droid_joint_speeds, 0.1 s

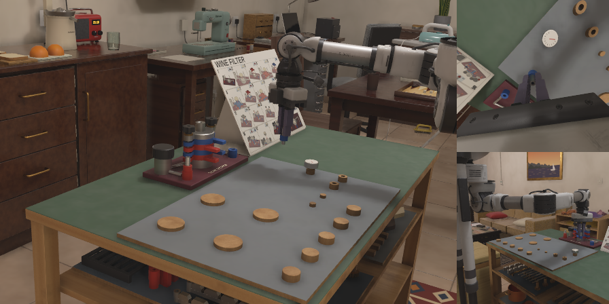R joints 68 91 -87 93 -89 93 136, 746 -199 119, -1 0 -100, -94 35 1, 12. Torso joints 594. Base. Camera -31 969 497, 61 -73 -31, -76 -65 6

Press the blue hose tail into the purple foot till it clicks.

[-0.78, 0.02, -0.04, -1.05, 0.00, -0.03, -0.13, 1.00, 0.000, 0.000, 0.000, 0.00]
